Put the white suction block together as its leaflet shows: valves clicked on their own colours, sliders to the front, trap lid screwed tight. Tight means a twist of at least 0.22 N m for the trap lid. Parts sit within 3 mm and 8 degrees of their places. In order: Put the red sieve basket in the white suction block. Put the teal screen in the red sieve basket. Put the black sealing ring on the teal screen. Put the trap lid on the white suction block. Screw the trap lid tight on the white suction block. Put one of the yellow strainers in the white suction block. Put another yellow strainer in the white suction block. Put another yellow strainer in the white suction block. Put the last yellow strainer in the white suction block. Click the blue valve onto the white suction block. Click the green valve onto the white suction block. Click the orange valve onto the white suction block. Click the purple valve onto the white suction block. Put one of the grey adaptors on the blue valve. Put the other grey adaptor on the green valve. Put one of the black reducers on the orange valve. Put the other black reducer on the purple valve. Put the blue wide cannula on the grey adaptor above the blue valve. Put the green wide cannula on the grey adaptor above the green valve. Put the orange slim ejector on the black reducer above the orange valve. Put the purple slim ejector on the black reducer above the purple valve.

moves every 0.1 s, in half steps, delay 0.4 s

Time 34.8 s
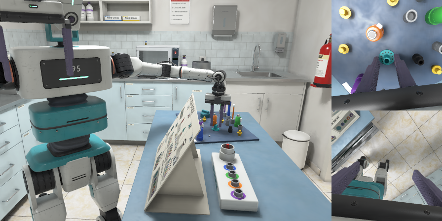C517 R423521399500600500422500438128e361488374 L568611554500600500597500476035e497540577

hold
hold
L500498500
L500484500e497508500
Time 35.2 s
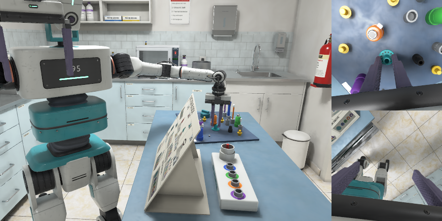C517 R423521399500600500422500438128e361488374 L568611554500600500597500477017e497540577

L500470500
L500466500
L500470500
L500482500
hold
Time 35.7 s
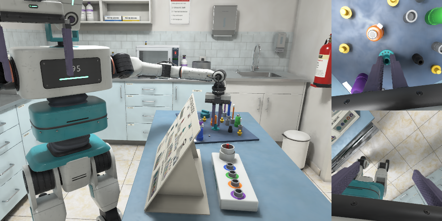C517 R423521399500600500422500438128e361488374 L568609554500600500597500477017e497541577

hold
hold
L498488480
L497474459
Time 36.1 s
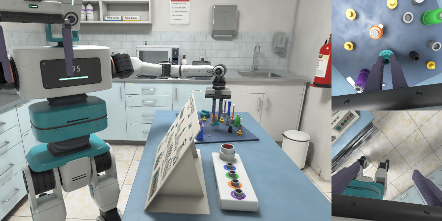C517 R423521399500600500422500438128e361488374 L568604554500600500597500477017e497540577

L494470432
L491474408
L490476398
L490478395e537482469
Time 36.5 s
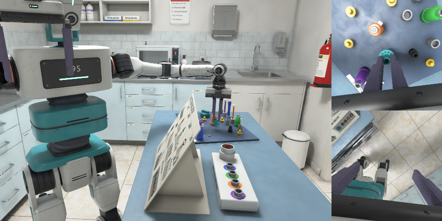C517 R423521399500600500422500438128e361488374 L568601550500600500597500477017e498539577

L491478394
L493478395
L490480395
L490480395
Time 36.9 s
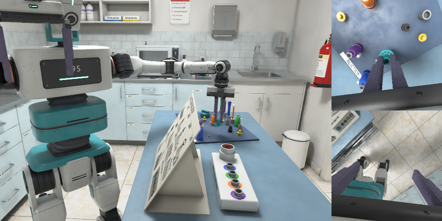C517 R423521399500600500422500438128e361488374 L566596528500600501597500477017e505535571

L491478396
L491478396
L491478394e534458431
L490478395499500499500e531456425
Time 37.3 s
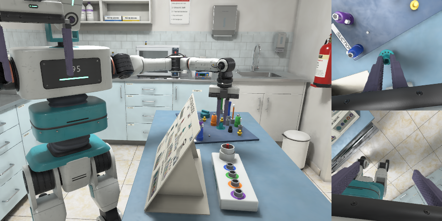C517 R423521399500600500422500438128e361488374 L564591505500600501597500477017e515527561

L493478398
L491484402
L492492418
L495500439
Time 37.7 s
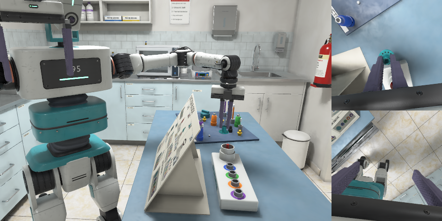C517 R423521399500600500422500438128e361488374 L562586482500600501597500477017e523518545

L497512462
L499520479
L499514490
L500504497
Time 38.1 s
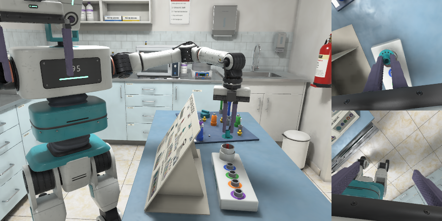C517 R423521399500600500422500438128e361488374 L561584464500600501597500477017e526513530

hold
hold
hold
L501506501
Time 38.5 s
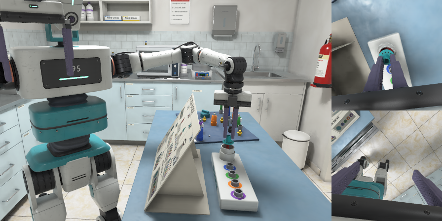C517 R423521399500600500422500438128e361488374 L561587461500600500597500477017e527514528

L500512503
L500514503
L499514501
L500510500
L500508500
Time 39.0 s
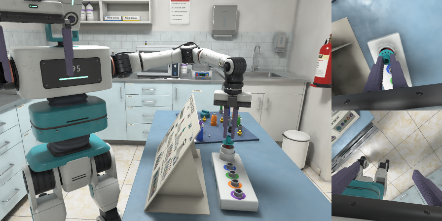C517 R423521399500600500422500438128e361488374 L561588461500600500597500477017e527514528

L500506500
L500506500
L500506500
L500506500
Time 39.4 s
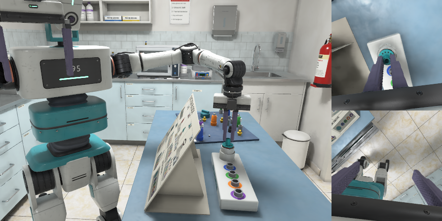C517 R423521399500600500422500438128e361488374 L561591461500600500597500477017e527515528

hold
hold
hold
L500508500
